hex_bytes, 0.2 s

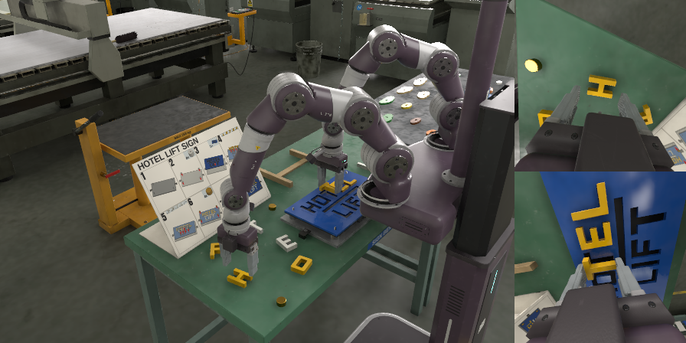R 206 798 1298, 0 100 0, 73 0 -68, 55. L -81 817 944, 0 100 0, -85 0 52, 72. Base. Camera 871, -2 49 87, 100 4 0

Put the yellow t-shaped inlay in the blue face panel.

8187FD80C8008008008638008008008008008003BF800800800
